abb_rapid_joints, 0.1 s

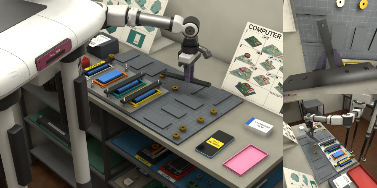R joints -20 100 97 92 80 82 19, 738 -240 952, 0 -1 -100, -100 0 0, 23. Torso joints 672. Base. Camera -774 -891 1929, 73 42 -54, 49 -87 -2
MoveAbsJ [-20.0,100.3,96.7,91.9,79.9,82.5,19.4], vmax, fine, tool0;
g_MoveTo 23.2;
Set_torso [671.9];
Set_base [0.0,0.0,0.0];

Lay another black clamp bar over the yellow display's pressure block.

MoveAbsJ [-27.4,101.4,96.7,97.6,79.6,81.6,11.7], vmax, fine, tool0;
g_MoveTo 16.5;
Set_base [0.2,0.0,0.0];
